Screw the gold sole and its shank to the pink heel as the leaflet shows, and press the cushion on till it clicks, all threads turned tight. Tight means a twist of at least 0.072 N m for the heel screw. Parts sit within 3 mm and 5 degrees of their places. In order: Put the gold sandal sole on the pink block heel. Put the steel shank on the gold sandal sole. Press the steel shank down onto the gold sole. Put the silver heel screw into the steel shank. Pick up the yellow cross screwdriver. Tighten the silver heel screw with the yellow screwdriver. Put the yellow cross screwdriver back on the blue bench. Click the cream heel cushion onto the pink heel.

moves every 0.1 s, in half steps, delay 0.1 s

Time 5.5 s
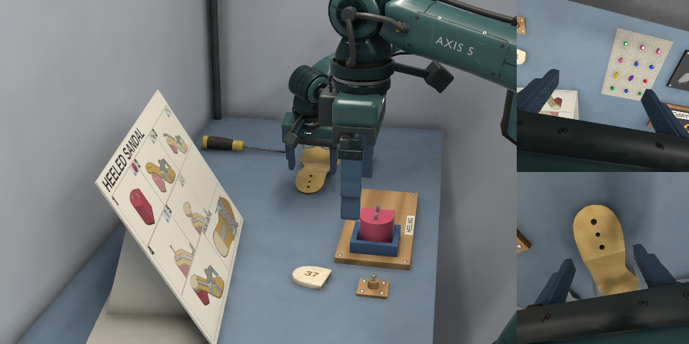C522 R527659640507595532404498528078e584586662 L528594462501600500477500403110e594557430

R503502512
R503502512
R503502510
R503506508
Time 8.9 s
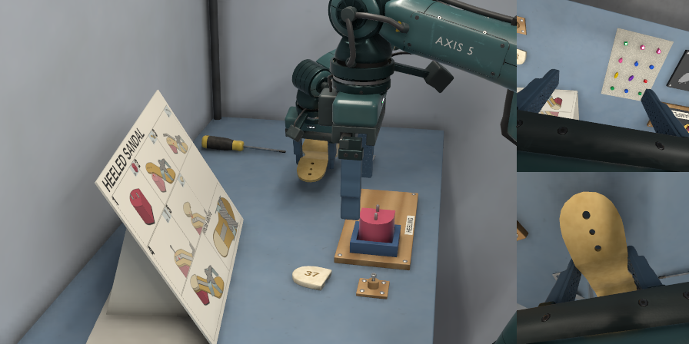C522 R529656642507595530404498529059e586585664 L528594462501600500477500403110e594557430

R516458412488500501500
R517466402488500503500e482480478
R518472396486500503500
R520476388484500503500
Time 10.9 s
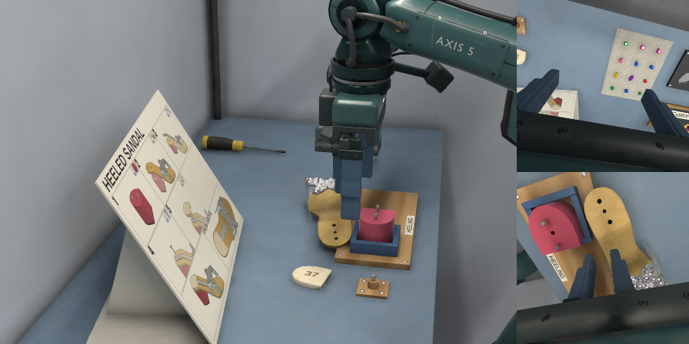C522 R538645580503600504403502526026e572583644 L528594462501600500477500403110e594557430

R480526506521484484540
R478528506521482484537
R480524506519484486500
R484520503517486488500
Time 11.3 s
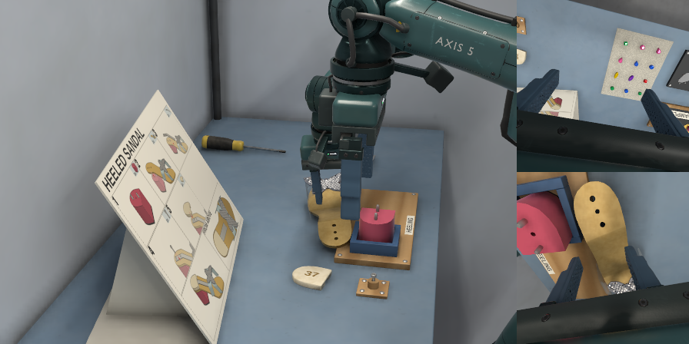C522 R534651581513597519402510515062e568585634 L528594462501600500477500403110e594557430

R488514503511490491500
R494508503508494495500
hold
hold
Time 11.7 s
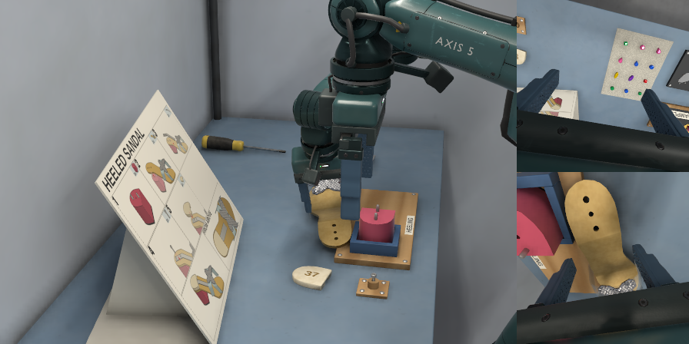C522 R532653582517594528402515510076e566586626 L528594462501600500477500403110e594557430

R498500500500500500500
R500504500
R502508502500498500500
R502510504
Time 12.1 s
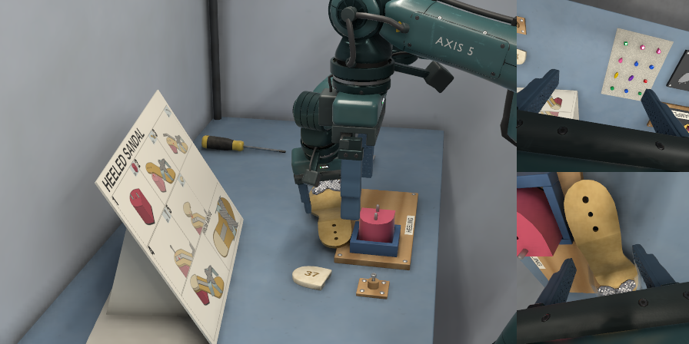C522 R532654582517594528402515509076e566587626 L528594462501600500477500403110e594557430

R502510504
R502512504
R502512504
R502512504
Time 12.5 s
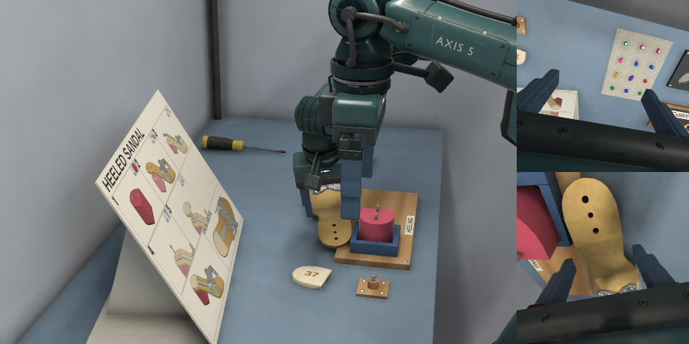C522 R533656583517594528402515509076e566588627 L528594462501600500477500403110e594557430

R502510504
R500510504
R500510504
R502512504502500500500
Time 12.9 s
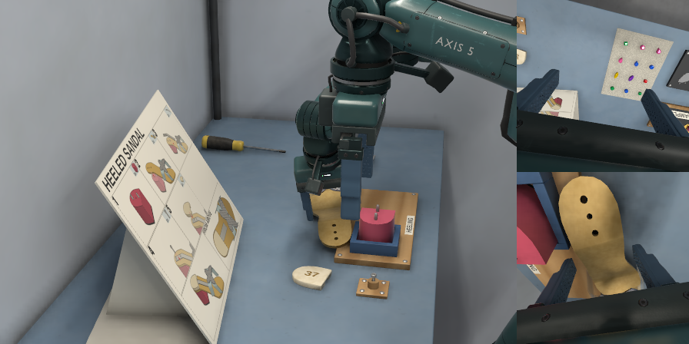C522 R533658584517594528402515509076e566589627 L528594462501600500477500403110e594557430

R502512502
R502510502
R502510504
R502512504
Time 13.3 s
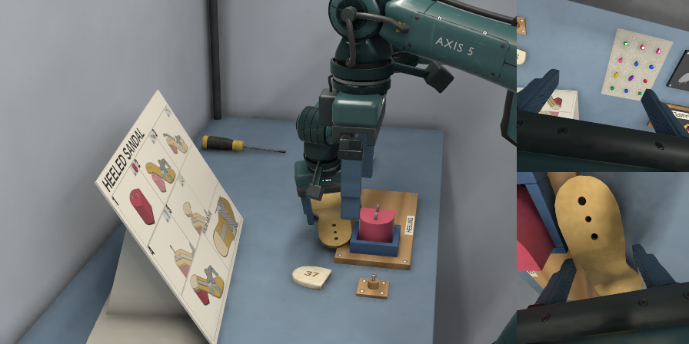C522 R533661584517594529402515509076e566590627 L528594462501600500477500403110e594557430

R502512504
R500508502
R500504500
hold
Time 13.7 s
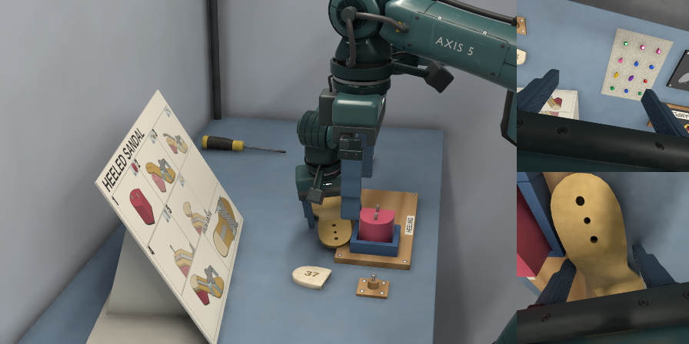C522 R534663585517594529402515509076e566591628 L528594462501600500477500403110e594557430

R500500500500500500460
R500500500500500500460
R500500500500500500460
R500500500500500500460
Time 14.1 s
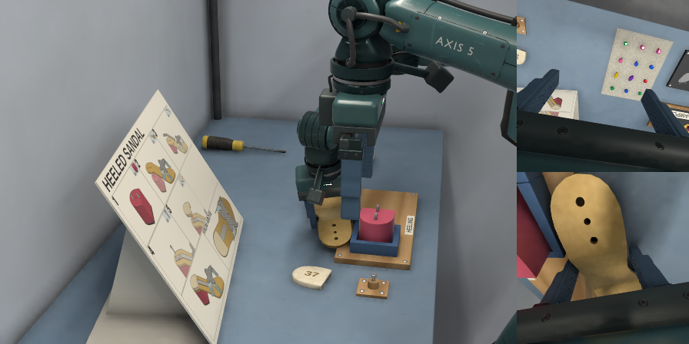C522 R534663585517594529402515509060e566591628 L528594462501600500477500403110e594557430

R500500500500500500490
R500500500500500500490
R500500500500500500490
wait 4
R500494500
R498486502
R496472502
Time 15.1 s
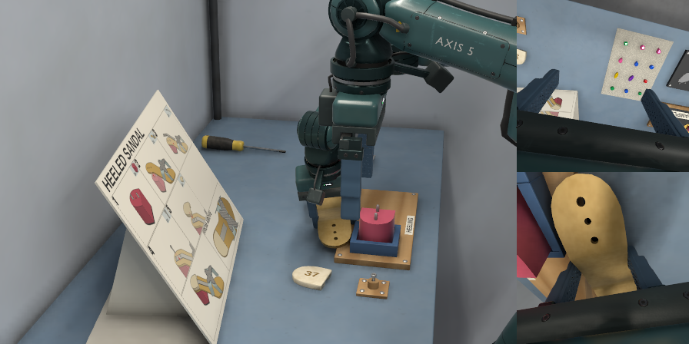C522 R534663585517594529402515509059e566591628 L528594462501600500477500403110e594557430

R496460500
R498454498496502502500
R502454496494506505500
R507460491489510509500
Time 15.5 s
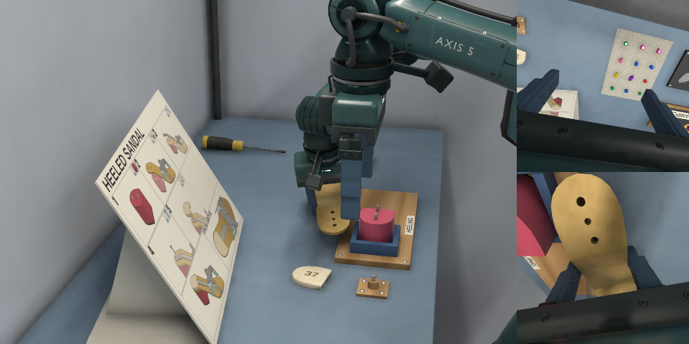C522 R533654585516595527401514510059e567586630 L528594462501600500477500403110e594557430

R515468485483514512500
R520476480479518514500
R522480480477520516500
R518482480479518516500
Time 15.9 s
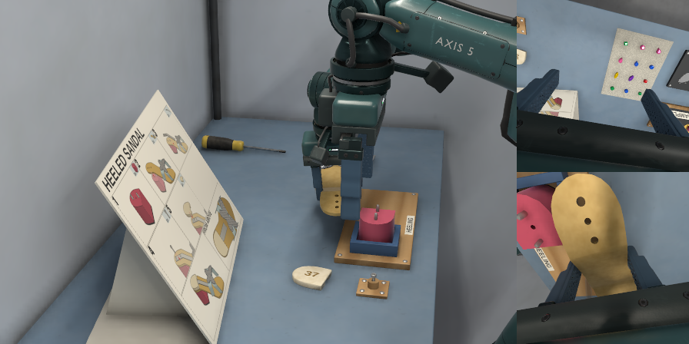C522 R536648581509599513402506519059e570584639 L528594462501600500477500403110e594557430

R514484483481516512500
R511488489487512507500
R507492493492508505500
hold
